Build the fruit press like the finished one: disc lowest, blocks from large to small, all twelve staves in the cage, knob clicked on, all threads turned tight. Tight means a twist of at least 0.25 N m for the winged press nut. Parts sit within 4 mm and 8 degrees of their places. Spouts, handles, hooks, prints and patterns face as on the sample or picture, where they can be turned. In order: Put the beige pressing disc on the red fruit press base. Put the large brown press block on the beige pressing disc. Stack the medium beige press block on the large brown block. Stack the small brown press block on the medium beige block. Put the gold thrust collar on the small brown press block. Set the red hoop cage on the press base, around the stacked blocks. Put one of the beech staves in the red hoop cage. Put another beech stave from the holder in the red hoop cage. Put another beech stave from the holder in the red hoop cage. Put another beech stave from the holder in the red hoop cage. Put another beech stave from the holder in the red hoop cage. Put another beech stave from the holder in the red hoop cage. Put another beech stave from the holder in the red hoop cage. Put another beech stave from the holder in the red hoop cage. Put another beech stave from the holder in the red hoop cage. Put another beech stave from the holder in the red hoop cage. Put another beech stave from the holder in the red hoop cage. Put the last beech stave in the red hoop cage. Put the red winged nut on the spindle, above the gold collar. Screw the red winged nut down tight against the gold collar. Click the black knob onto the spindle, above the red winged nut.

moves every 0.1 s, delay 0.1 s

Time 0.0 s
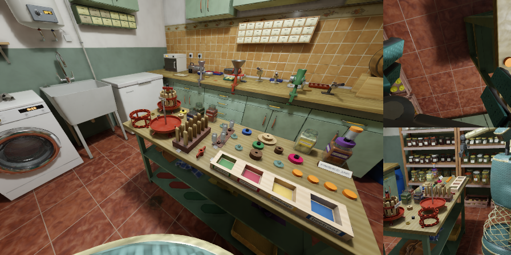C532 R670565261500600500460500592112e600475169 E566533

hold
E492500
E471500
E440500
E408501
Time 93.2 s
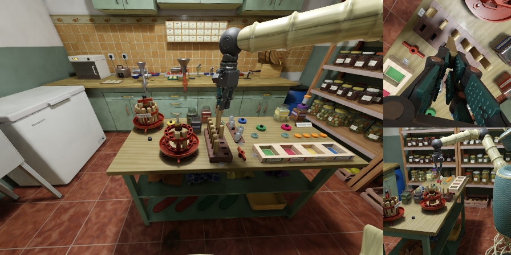C532 R532557381500600500452500588009e621489301 E491533

R462501494500482501500e481498515
R461501494500482501500e479498516
R462501494500482500500e479499516
R462502494500482500500e479499517
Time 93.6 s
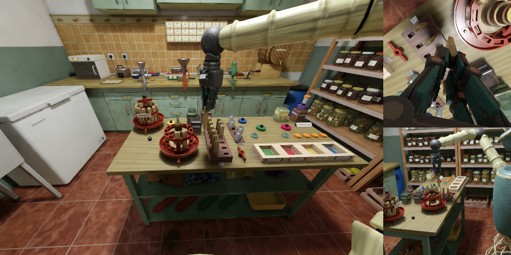C532 R515556379500600501430500571009e612488308 E491533

R463502494500483501500e479499516
R471503495500486501500e484501513
R480505496500489501500
R490504498
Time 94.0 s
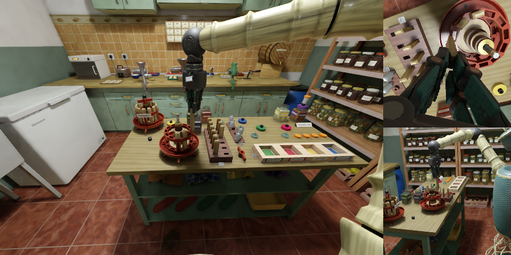C532 R500557377501600501414500552009e603487315 E491533

hold
R500499499500500500500
hold
R500501500
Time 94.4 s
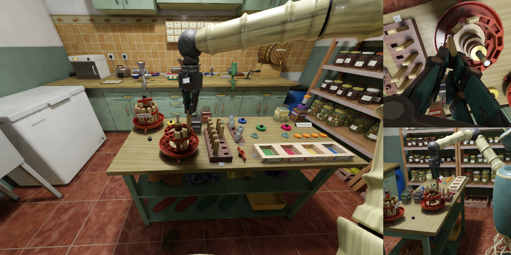C532 R498558376500600501412499547009e601488316 E491533

R500506500
R500511500
R500515501
R500519501e500506506
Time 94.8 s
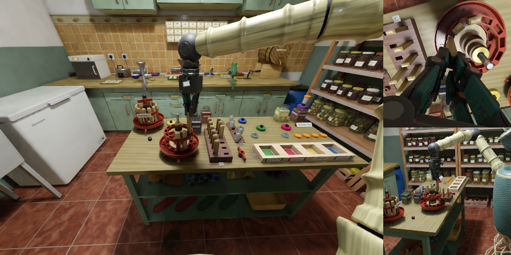C532 R498562376500600501412500547009e601488316 E491533

R500527500e501508509
R500534499e500509511
R500532500e499508510
R500527500500500500500e499507508
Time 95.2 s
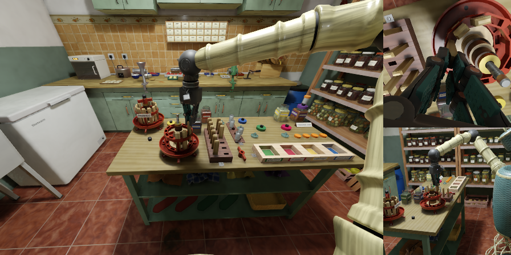C532 R498574376500600500412500547009e601491320 E491533

R500519500e499505506
R499514499e498504504
R499508499
hold
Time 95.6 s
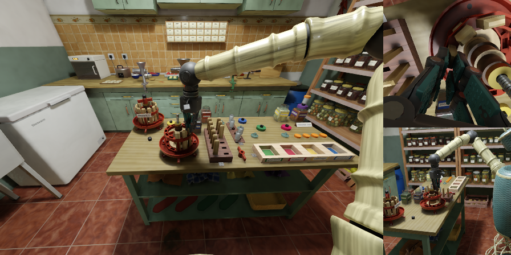C532 R498582376500600500412500547009e601493323 E491533

R500500500
hold
R500500500500500500515
hold
hold
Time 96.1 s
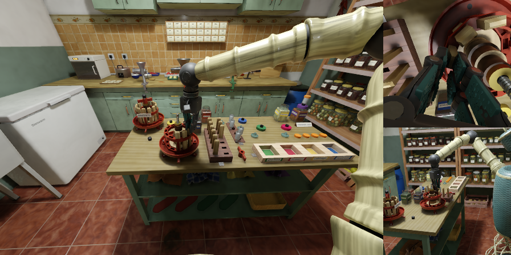C532 R498582376500600500412500547021e601493323 E491533

hold
R500498500
R500491500
R500482500
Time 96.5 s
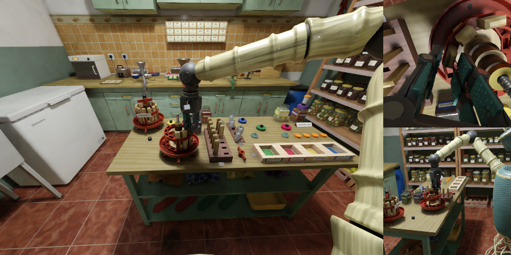C532 R498582376500600500412500547024e601493322 E491533

R502472501500504500500e502492491
R506467502500508499500e504491488
R515472505500512500500
R523480509500516500500
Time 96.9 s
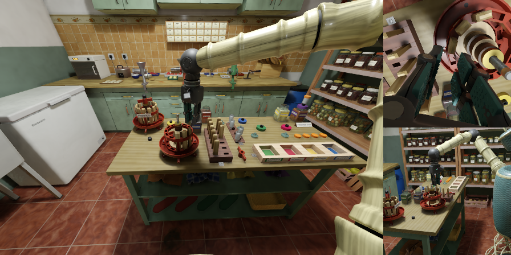C532 R500570377500600500416500554024e602490319 E491533

R529492511500518500500
R530502512500518500503e516502491
R530510512500517499503e516505494
R531512513500517499503e514504494
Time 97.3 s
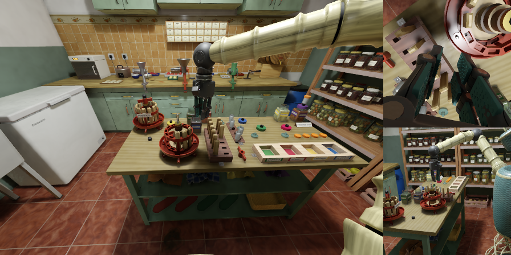C532 R513568382500600500433500574027e608489313 E491533

R529512511500517500500e513503493
R530512511500518500500e514503493
R531514511500518500500e513504494
R530514512500518499500e512504494
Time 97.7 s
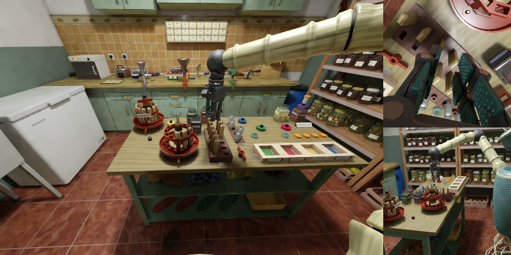C532 R526573387500600500455500589027e614491310 E491533

R529513512501517499500e510503495
R528513511501517499500e509503495
R525517510500518500500e508503497
R521522508500517500500e505504500
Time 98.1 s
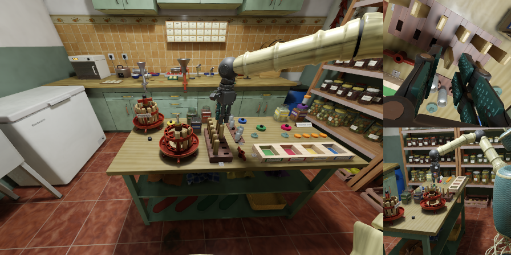C532 R539579392500600500480500598027e619493308 E491533

R513526505500512500500e502504503
R506525502501507499500e500504505
R501518501
R500510499500501500473
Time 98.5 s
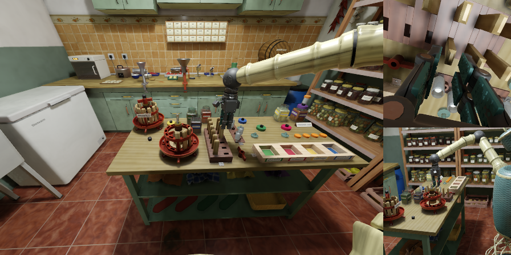C532 R544590394500600500497500600027e621495309 E491533

R500504499
R499502500
hold
hold
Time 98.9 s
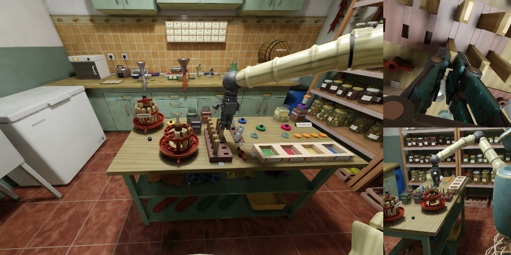C532 R544592394500600500497500600009e621496310 E491533

hold
hold
hold
R500490500
R500479500
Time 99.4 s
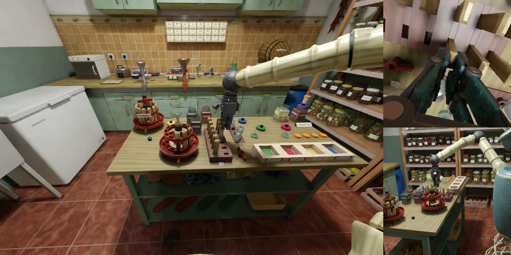C532 R544592394500600500497500600009e620495310 E491533

R499465499500498500500e501493490
R499458499500496500500e502494489
R499463500500490500500e503497492
R497470499500484500500e503500497
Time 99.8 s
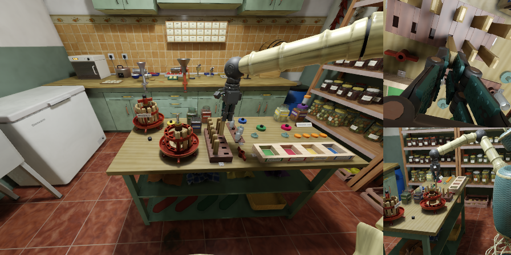C532 R544577394500600500492499600009e621493306 E491533

R495474499500481499500e502501500
R492476498500481499500
R488478497500481500500
R485481497500481500500
